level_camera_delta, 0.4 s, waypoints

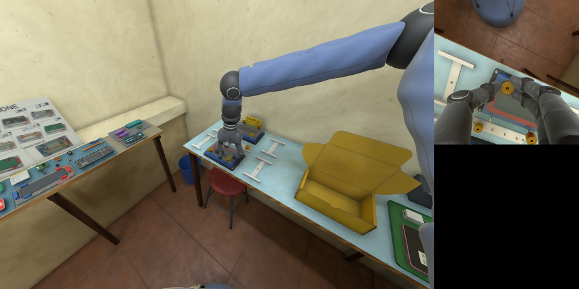R 55 514 512, 0 100 0, -96 0 29, 16, tips 0 -21 176, 15 15 177, -15 19 177. Base. Camera 580, 0 64 76, 100 0 0

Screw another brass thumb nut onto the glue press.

R498501501500588500485t500507498i500496498m500497499 B500500500
